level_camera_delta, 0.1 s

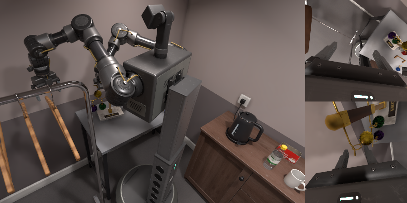R -321 717 1086, -37 76 54, 30 65 -70, 46. L -520 628 820, 0 100 0, 57 0 82, 110. Base. Camera 1038, 6 60 79, 99 -10 0

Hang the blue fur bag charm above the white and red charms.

R535486482488500495500 L501499499500500500500 B500500500
